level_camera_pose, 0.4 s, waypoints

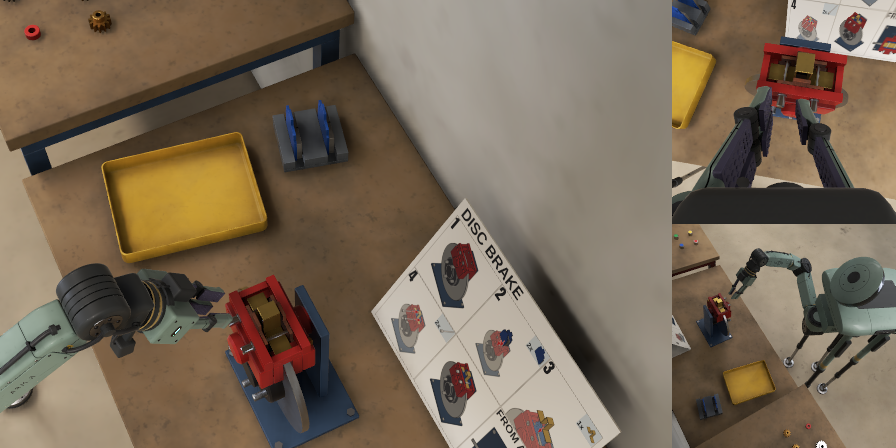R -142 1377 670, 49 80 35, 58 0 -81, 24. Base. Camera 1722, 2 86 51, 100 -2 0
R464844418549580535558500419024 B500500500

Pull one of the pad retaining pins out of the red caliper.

R464844417 B513555454
